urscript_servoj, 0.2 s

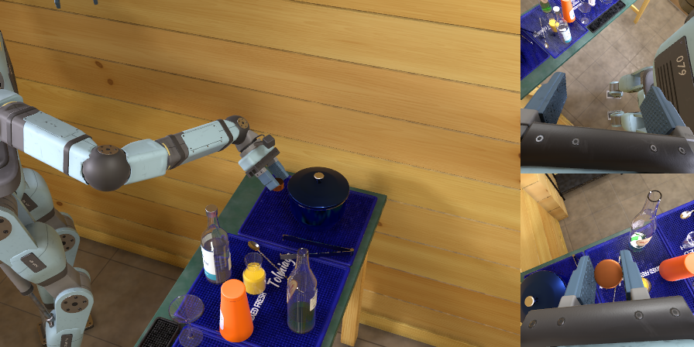R joints 82 57 -99 83 -145 77 99, 714 -590 395, 40 -67 -63, -86 -51 1, 33. L joints 150 34 -124 127 1 33 -62, 360 21 720, -14 -76 -63, -99 17 2, 94. Torso joints 533. Camera 225 -1727 1475, 28 71 -65, 92 -38 -3
servoj([1.4377, 0.9985, -1.7216, 1.4464, -2.5315, 1.3458, 1.7315]) # right
rq_move(165) # right
servoj([2.6220, 0.5881, -2.1725, 2.2118, 0.0140, 0.5742, -1.0746]) # left
rq_move(0) # left
set_torso([0.533])

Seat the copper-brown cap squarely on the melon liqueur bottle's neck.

servoj([1.4474, 1.1504, -1.7679, 1.4694, -2.5459, 1.0106, 1.5345]) # right
rq_move(255) # right
servoj([2.6209, 0.5883, -2.1736, 2.2116, 0.0130, 0.5745, -1.0755]) # left
